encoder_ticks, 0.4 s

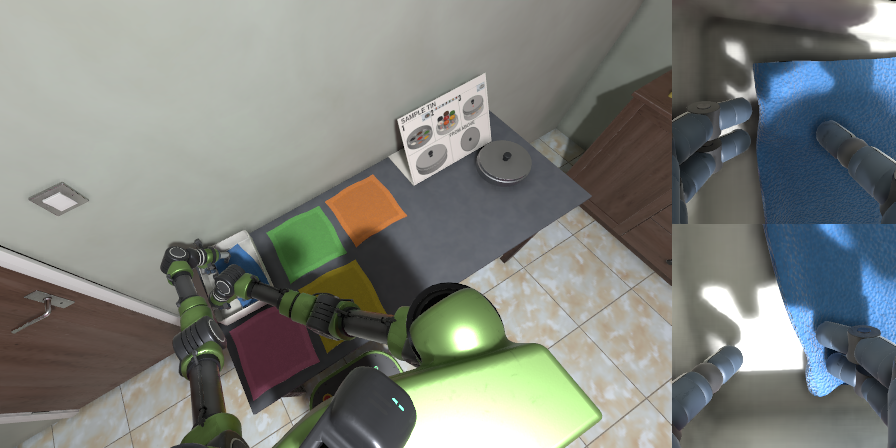R joints -38 37 52 31 -61 116, 583 218 810, 13 0 -99, 1 -100 0, 51, tips 0 -36 145, 12 29 146, -12 35 146. L joints 6 48 31 42 -78 72, 751 218 812, 16 0 -99, 0 -100 0, 42, tips 0 30 145, 12 -29 146, -12 -29 147. Torso joints 614. Base. Camera 74 -70 1980, 44 -15 -89, -49 -86 -10
1617,2469,2635,2401,1358,3370,51,0,-36,145,12,29,146,-12,35,146,2116,2600,2397,2521,1156,2871,42,0,30,145,12,-29,146,-12,-29,147,614,0,0,2048

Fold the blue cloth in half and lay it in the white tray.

1616,2467,2654,2394,1344,3381,43,0,-31,145,12,29,146,-12,29,146,2116,2588,2436,2517,1136,2889,42,0,30,145,12,-30,146,-12,-29,146,614,0,0,2048
